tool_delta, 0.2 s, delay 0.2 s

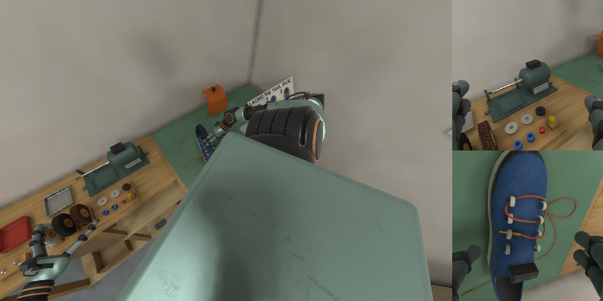R -80 712 523, -49 87 0, -64 -35 -68, 107, tips 0 -63 146, 12 61 147, -12 61 147. L -537 574 59, -20 19 96, 97 20 16, 126, tips 0 75 145, 12 -74 147, -12 -74 147. Base. Head -62 57. Camera 1649, 0 84 54, 100 0 0

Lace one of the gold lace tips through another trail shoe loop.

R506498500494503593474t500510500i500481498m500482497 L500500500500500500500 B500500500 E501500
